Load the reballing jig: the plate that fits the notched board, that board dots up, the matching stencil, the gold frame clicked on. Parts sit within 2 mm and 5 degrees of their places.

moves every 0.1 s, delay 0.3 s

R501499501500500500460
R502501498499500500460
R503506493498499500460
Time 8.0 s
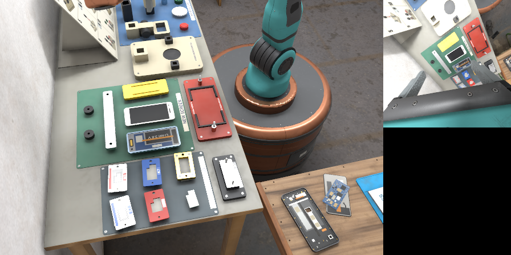C552 R462619435500600500598500482110

R505515481494497500480
R507526469491496500500
R510536456487494500500
R512543448485493501500
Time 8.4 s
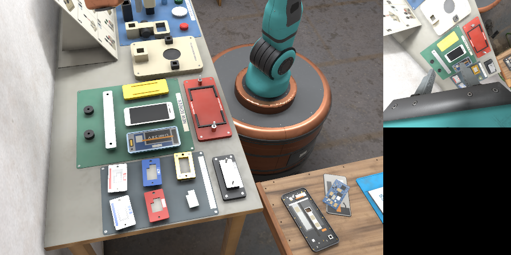C552 R463620433500600499598500482058

R514547443484493501500
R514549441483493501500
R514550440482492500500
R514550440482492500500
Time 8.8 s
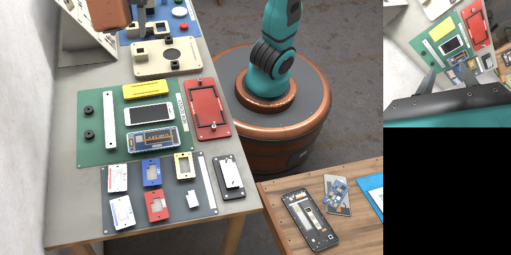C552 R465632418500599485599498489058

R514549440482492500500
R514549440482492500500
R514549440482492501500
R514548440482492501500
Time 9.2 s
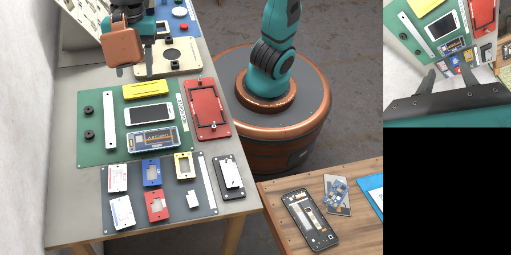C552 R469648400502595468600497498058

R513545445482492501500
R512541451482492500500
R510536461485494500500
R508535470489496500500
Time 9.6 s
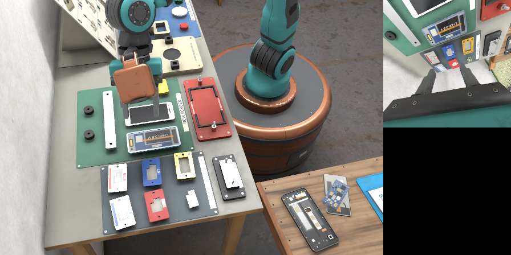C552 R472663382505587452600498507058

R506535478
R504537485
R503533491
R502527496
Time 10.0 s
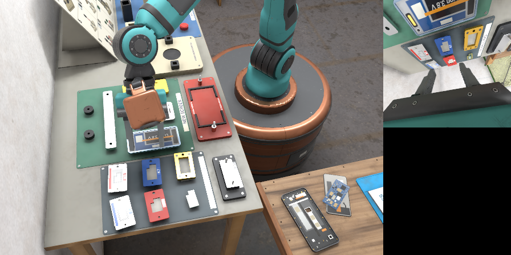C552 R475673371507581441599500512058

R502517499
R501509500
hold
hold
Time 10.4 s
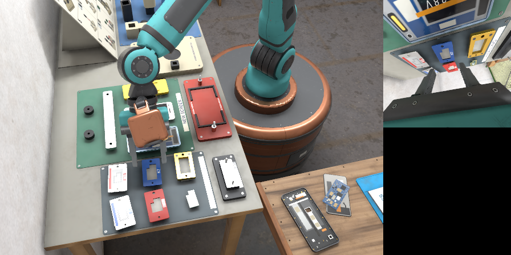C552 R475684368507580440599500512058

hold
R501499501
hold
hold
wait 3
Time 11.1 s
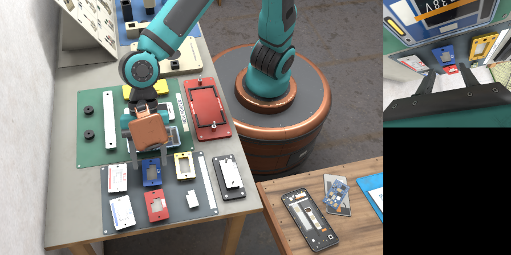C552 R475685368507580440599500512058

R501498501
R502497501
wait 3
R501499501
R501503500
R501507500
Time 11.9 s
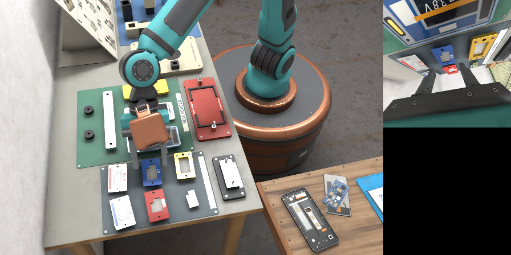C552 R475685368507580440599500512058

R502512499
R502515499
R502515499
R501513500500500500495
R501510500
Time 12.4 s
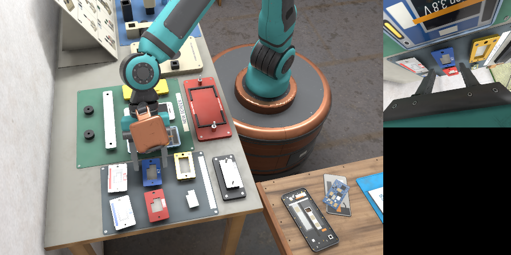C552 R476688368507580440599500512058

R501507501500500500496
hold
hold
hold
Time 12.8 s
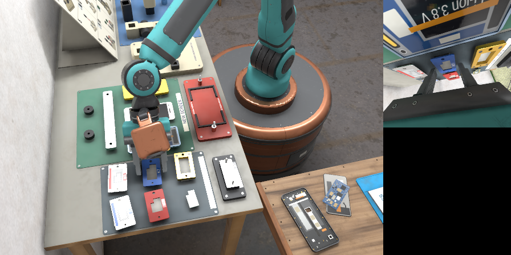C552 R476692368508580440599500512053

R501498500500500500495
hold
R501498500500500500495
hold
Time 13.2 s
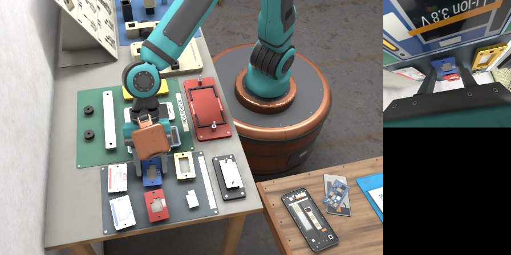C552 R476693368508580440599500512048

R501499501500500500495
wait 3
R501493501
R502485501
R507472500
R516462500
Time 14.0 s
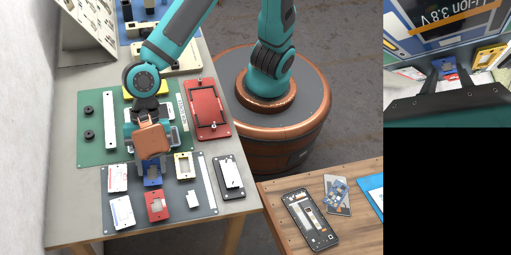C552 R476693368508580440599500512045

R534464499500499500500
R551472498500498500500
R565483498
R571490497499497500500
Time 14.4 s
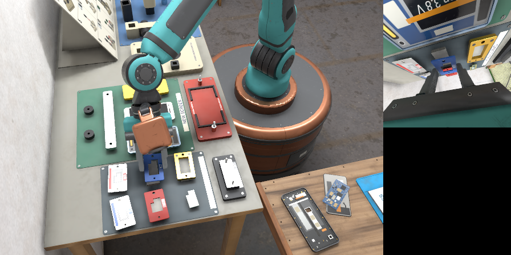C552 R479684367508580440599500512045

R574495498
R573496498500497500500
R568497498
R561497498500498500500
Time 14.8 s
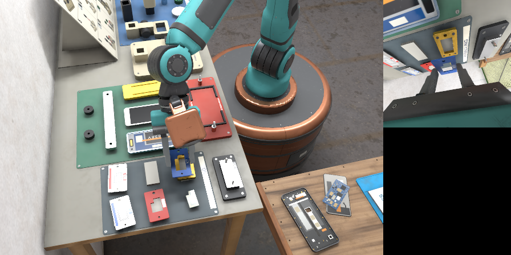C552 R496680366509580441599500514045

R548501499
R536506499500498499500
R523509500
R512510500
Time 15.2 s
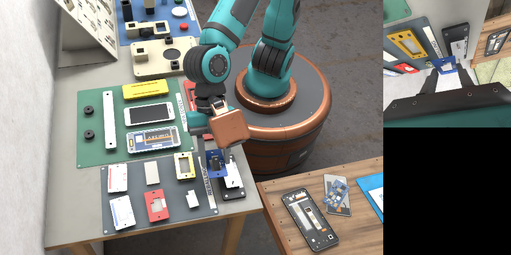C552 R518680365510580441599500517045

R506508501
R502504501
hold
hold
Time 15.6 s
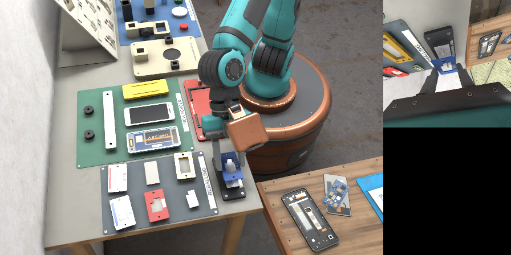C552 R524682365511580441598499518045

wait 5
R500501500
R500502500499500501500
R500504500
R500504501
